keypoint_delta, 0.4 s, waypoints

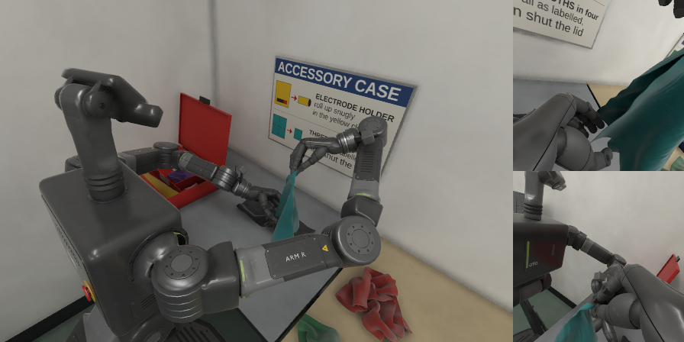R 131 376 577, -51 82 -26, -82 -37 43, 0, tips 13 46 125, 21 53 126, 4 51 128, -13 47 122, -28 49 109. L 109 572 598, 51 51 -70, -81 -1 -59, 30, tips 15 -25 124, 21 -70 125, 4 -71 125, -12 -68 122, -28 -71 110. Base. Camera 1559, 3 55 83, 100 -5 0

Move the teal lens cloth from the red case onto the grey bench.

R500500500500500500500500500t505522491i498485494m501491495r500500500l500500500 L503499501509500507490500494t500494500i500507500m500508500r500507500l500506500 B500500500
